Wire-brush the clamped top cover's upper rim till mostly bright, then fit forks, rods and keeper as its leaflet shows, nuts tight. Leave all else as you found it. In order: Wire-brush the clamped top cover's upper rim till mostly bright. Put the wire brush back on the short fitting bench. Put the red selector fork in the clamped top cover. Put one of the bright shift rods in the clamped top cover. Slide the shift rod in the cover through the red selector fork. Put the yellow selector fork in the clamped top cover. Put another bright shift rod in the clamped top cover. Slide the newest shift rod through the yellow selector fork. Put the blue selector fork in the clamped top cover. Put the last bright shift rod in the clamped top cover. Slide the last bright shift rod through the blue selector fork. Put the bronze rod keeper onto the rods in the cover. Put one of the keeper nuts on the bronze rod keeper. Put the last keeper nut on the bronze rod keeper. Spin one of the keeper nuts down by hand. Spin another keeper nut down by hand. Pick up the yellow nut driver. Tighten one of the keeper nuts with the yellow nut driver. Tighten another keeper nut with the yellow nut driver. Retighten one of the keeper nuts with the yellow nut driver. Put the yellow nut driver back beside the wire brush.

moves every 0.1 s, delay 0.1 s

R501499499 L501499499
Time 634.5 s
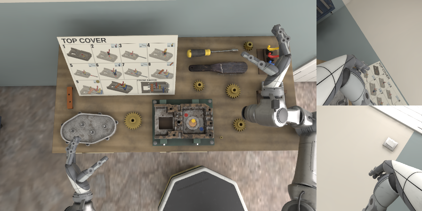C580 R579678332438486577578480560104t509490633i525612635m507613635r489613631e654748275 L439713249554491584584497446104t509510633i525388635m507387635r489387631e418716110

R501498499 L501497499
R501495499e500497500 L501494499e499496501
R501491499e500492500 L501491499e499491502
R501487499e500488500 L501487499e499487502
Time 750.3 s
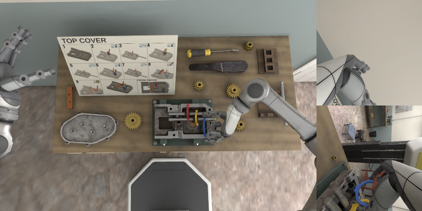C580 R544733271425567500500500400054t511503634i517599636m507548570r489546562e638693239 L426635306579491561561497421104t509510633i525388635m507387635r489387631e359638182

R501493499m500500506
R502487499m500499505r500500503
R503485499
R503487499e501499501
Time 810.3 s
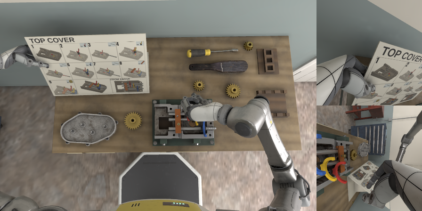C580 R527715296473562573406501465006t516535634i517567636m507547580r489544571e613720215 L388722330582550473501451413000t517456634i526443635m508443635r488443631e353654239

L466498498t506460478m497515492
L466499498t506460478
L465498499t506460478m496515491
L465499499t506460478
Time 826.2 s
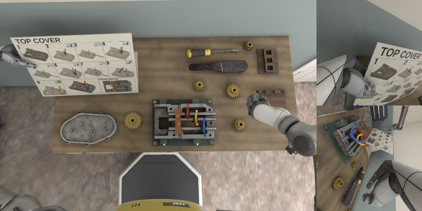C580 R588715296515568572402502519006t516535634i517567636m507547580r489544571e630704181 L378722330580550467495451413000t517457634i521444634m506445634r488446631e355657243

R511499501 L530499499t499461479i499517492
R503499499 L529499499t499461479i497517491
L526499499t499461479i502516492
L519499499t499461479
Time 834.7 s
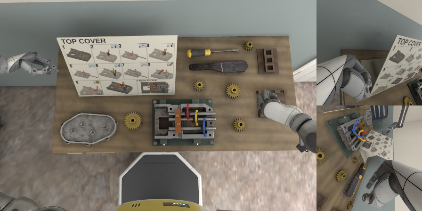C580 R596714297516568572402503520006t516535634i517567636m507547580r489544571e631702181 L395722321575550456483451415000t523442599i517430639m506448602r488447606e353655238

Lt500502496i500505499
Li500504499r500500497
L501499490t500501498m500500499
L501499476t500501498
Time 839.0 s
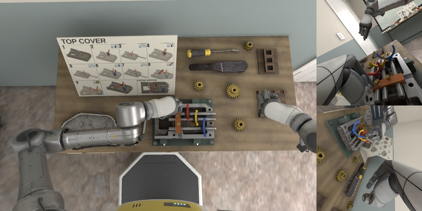C580 R597714297516568572402503520006t516535634i517567636m507547580r489544571e631702181 L515739288533594508411533468000t522452587i519449634m506453580r489457572e392706251

L509501497
L507501494
L503499491
L499499488
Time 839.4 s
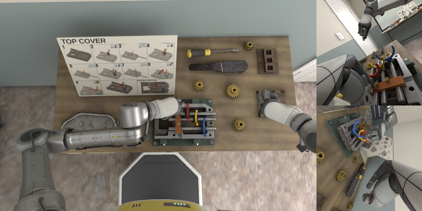C580 R597714297516568572402503520006t516535634i517567636m507547580r489544571e631702181 L518740287533594508411533468000t522452587i519449634m506453580r489457572e395708251

L498499487
L498500485
L498500485i501505498
L494500490i501506498
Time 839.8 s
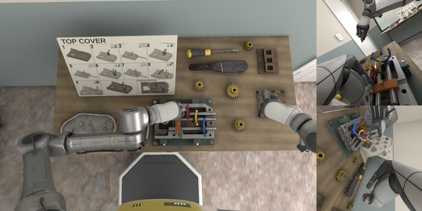C580 R597714297516568572402503520006t516535634i517567636m507547580r489544571e631702181 L518740282533594508411534468000t522452587i518444636m506453580r489457572e395710248

L491499497
L492499504
L496499508
L499499510i500498501
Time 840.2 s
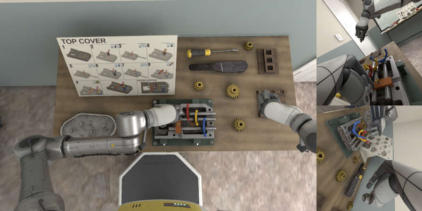C580 R596714297516568572402503520006t516535634i517567636m507547580r489544571e631702181 L515740281533594508411534468000t522453587i519451634m506453580r489457572e392710246

L500499511i499495502
L500499513
L501499513i498491503
L506499509i499493503
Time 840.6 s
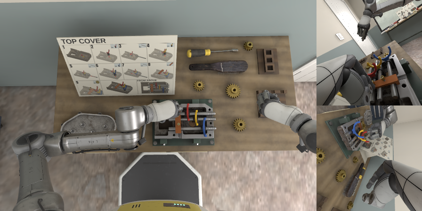C580 R596714297516568572402503520006t516535634i517567636m507547580r489544571e631702181 L515740285533594508411533468000t522453587i520457631m506453580r489457572e392708249

L509500501i499495502
L506500494i500499500
L502499490i500501500
L499499488
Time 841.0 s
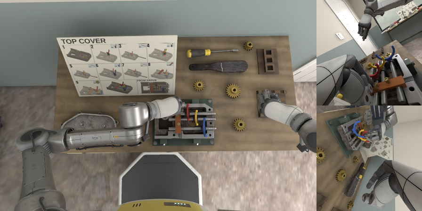C580 R597714297516568572402502520006t516535634i517567636m507547580r489544571e631702181 L518740287533594508411533468000t522452587i519448635m506453580r489457572e395708251

L498499487i500499500
L498500486i500503499
L498499486i500502499
L494500490
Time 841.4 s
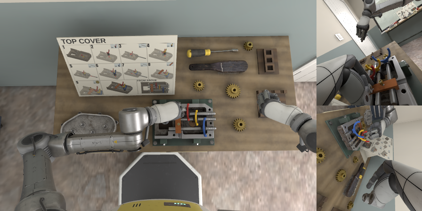C580 R597714297516568572402503520006t516535634i517567636m507547580r489544571e631702181 L518740283533594508411534468000t522452587i518443636m506453580r489457572e395711248

L491499496i501504499
L492499503i501504499
L496499508i500503499
L499500511i499500500
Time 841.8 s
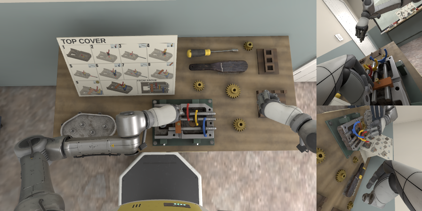C580 R596714297516568572402503520006t516535634i517567636m507547580r489544571e631702181 L515740280533594508411534468000t522452587i519449634m506453580r489457572e392710246

L499500513i499499501
L499500515
L501499514
L505499508i498490504
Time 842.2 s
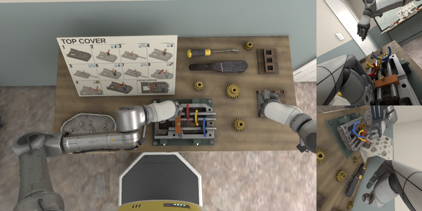C580 R596714297516568572402503520006t516535634i517567636m507547580r489544571e631702181 L515740285533594508411533468000t522452587i520458631m506453580r489457572e392708249

L508500501i499496502
L506499494i500499501
L502499490
L499499488
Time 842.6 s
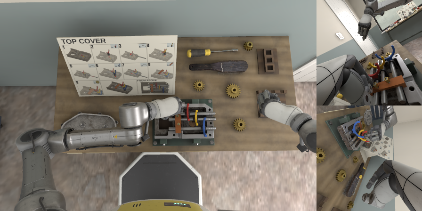C580 R597714297516568572402502520006t516535634i517567636m507547580r489544571e631702181 L518740287533594508411533468000t522452587i518448635m506453580r489457572e395708251

L498500487i500501500
L498499486i500502499
L498499486
L494500491i501505498
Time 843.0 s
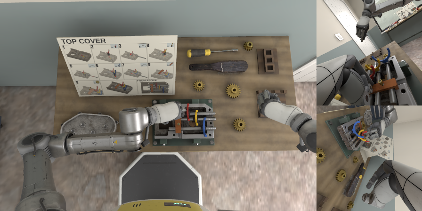C580 R597714297516568572402502520006t516535634i517567636m507547580r489544571e631702181 L518740282533594508411534468000t522452587i518444636m506453580r489457572e395711248

L491500497i500499500
L492499503i500499501
L496499507
L499499510i500498501
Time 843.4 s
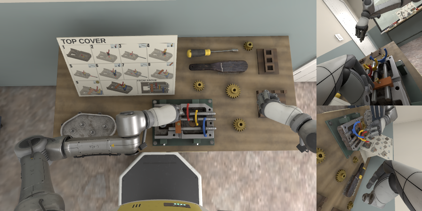C580 R596714297516568572402503520006t516535634i517567636m507547580r489544571e631702181 L516740280533594508411534468000t522453587i519451634m506453580r489457572e392710246

L500499512i499498501
L500499513i499495502
L501499513
L505499509
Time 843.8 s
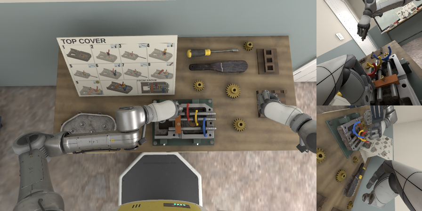C580 R596714297516568572402503520006t516535634i517567636m507547580r489544571e631702181 L515740285533594507411533468000t522453587i520457631m506453580r489457572e392708249

L509500502i499494502
L506499495i499497501
L502498490e501502499
L499499488e499502496
